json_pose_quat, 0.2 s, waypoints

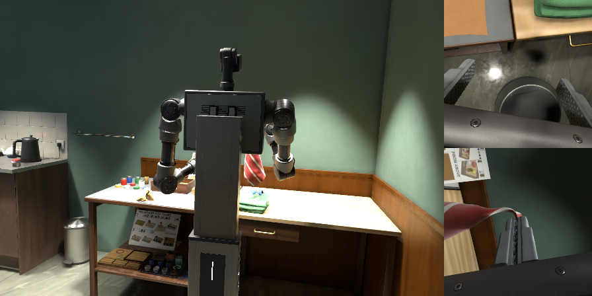R 581 -112 1352, 95 23 -19, 19 5 98, 2. L 394 88 1001, 37 -16 -91, -40 -92 0, 104. Base. Camera -1369 -211 1423, 98 15 -12, 16 -99 3
{"right": {"position": [0.581, -0.112, 1.352], "rotation": [0.393, 0.475, 0.608, 0.500], "gripper": 0.002}, "left": {"position": [0.394, 0.088, 1.001], "rotation": [0.043, 0.957, -0.200, 0.205], "gripper": 0.104}, "base": [0.000, 0.000, 0.000]}

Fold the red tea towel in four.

{"right": {"position": [0.578, -0.110, 1.352], "rotation": [0.395, 0.477, 0.606, 0.499], "gripper": 0.003}, "left": {"position": [0.393, 0.087, 1.002]}, "base": [-0.028, -0.003, 0.188]}
